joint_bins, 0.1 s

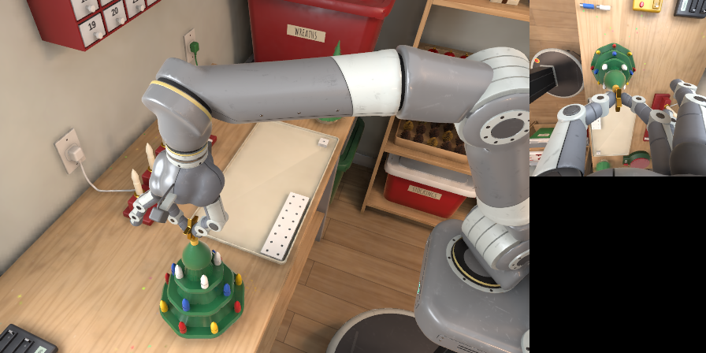R joints -40 24 -19 75 -22 93 -7, 601 266 315, 7 0 -100, 100 2 7, 3, tips 0 -14 176, 30 95 176, 0 12 178, -30 95 176. Torso joints 743. Camera 322 626 896, 26 -65 -72, -92 -40 3

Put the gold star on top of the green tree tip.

128 128 128 130 129 125 129 0 128 128 128 128 128 128 128 128 128 128 128 128 128
